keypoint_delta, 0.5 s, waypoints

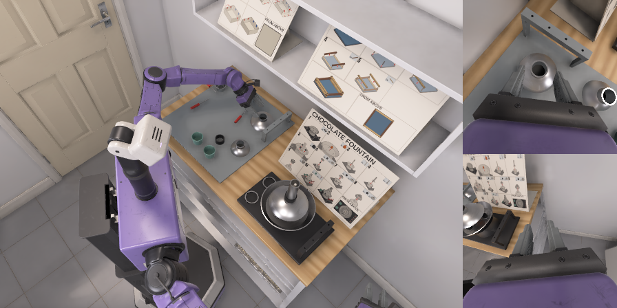R 430 1070 185, 40 53 75, 89 0 -46, 31. L 128 1237 1022, 61 75 -26, -39 0 -92, 59. Base. Camera 1325, 0 85 53, 100 0 0

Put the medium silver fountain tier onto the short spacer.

R500500500 L524532489502501501500501502 B500500500
